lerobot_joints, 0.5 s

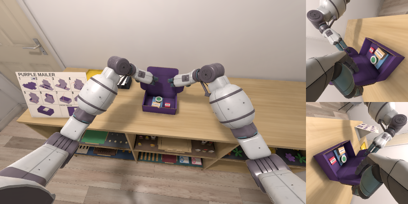R joints 40 27 -26 105 53 -69 -73, 736 -103 180, 66 -2 -75, -4 100 -6, 40, tips 21 32 152, 30 89 153, 6 96 153. L joints 41 27 -25 103 54 -71 -76, 742 111 181, 65 2 -76, 6 100 7, 52, tips 21 -23 153, 30 -94 154, 6 -98 154. Torso joints 554. Base. Head 6 50. Camera 124 8 710, 64 6 -76, 10 -100 0
{"right_j1.pos": 40.1, "right_j2.pos": 27.1, "right_j3.pos": -25.6, "right_j4.pos": 104.6, "right_j5.pos": 53.2, "right_j6.pos": -68.8, "right_j7.pos": -73.4, "right_grip.pos": 34, "right_thumb_x.pos": 21.2, "right_thumb_y.pos": 32.0, "right_thumb_z.pos": 151.5, "right_index_x.pos": 30.0, "right_index_y.pos": 89.0, "right_index_z.pos": 153.1, "right_middle_x.pos": 6.1, "right_middle_y.pos": 96.1, "right_middle_z.pos": 153.2, "left_j1.pos": 40.8, "left_j2.pos": 26.5, "left_j3.pos": -24.5, "left_j4.pos": 103.2, "left_j5.pos": 54.3, "left_j6.pos": -70.7, "left_j7.pos": -75.7, "left_grip.pos": 44, "left_thumb_x.pos": 20.8, "left_thumb_y.pos": -23.2, "left_thumb_z.pos": 152.6, "left_index_x.pos": 29.7, "left_index_y.pos": -94.1, "left_index_z.pos": 153.8, "left_middle_x.pos": 6.0, "left_middle_y.pos": -98.0, "left_middle_z.pos": 153.6, "t1.pos": 554.1, "forward.pos": 0.0, "left.pos": 0.0, "turn_left.pos": 0.0, "pan.pos": 5.5, "tilt.pos": 49.8}

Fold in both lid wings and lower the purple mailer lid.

{"right_j1.pos": 38.6, "right_j2.pos": 24.0, "right_j3.pos": -27.1, "right_j4.pos": 109.1, "right_j5.pos": 37.0, "right_j6.pos": -72.1, "right_j7.pos": -57.5, "right_grip.pos": 10, "right_thumb_x.pos": 23.1, "right_thumb_y.pos": 46.6, "right_thumb_z.pos": 148.9, "right_index_x.pos": 30.0, "right_index_y.pos": 76.5, "right_index_z.pos": 151.7, "right_middle_x.pos": 6.3, "right_middle_y.pos": 81.8, "right_middle_z.pos": 152.4, "left_j1.pos": 39.2, "left_j2.pos": 23.7, "left_j3.pos": -26.0, "left_j4.pos": 107.9, "left_j5.pos": 38.4, "left_j6.pos": -73.3, "left_j7.pos": -59.4, "left_grip.pos": 23, "left_thumb_x.pos": 22.6, "left_thumb_y.pos": -39.1, "left_thumb_z.pos": 150.8, "left_index_x.pos": 29.7, "left_index_y.pos": -82.9, "left_index_z.pos": 152.9, "left_middle_x.pos": 6.3, "left_middle_y.pos": -87.1, "left_middle_z.pos": 153.1, "t1.pos": 554.2, "forward.pos": 0.1, "left.pos": 0.2, "turn_left.pos": 0.0, "pan.pos": 5.5, "tilt.pos": 49.8}
